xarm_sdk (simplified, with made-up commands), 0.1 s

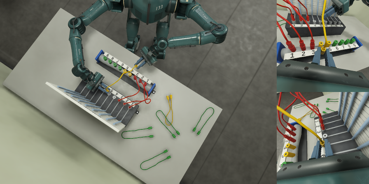R 651 -191 143, 37 70 -61, 88 -47 -1, 13. L 471 -26 142, 57 -63 -53, -74 -67 -1, 15. Base. Camera 773 24 1187, -13 -2 -99, -13 99 0
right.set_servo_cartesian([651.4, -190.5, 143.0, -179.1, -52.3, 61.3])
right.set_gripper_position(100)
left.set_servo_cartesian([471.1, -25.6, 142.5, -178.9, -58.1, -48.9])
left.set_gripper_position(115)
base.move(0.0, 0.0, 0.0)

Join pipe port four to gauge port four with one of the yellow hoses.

right.set_servo_cartesian([653.1, -188.3, 142.0, -179.1, -52.3, 61.3])
right.set_gripper_position(0)
left.set_servo_cartesian([474.4, -28.2, 142.5, -179.0, -58.1, -48.9])
left.set_gripper_position(0)
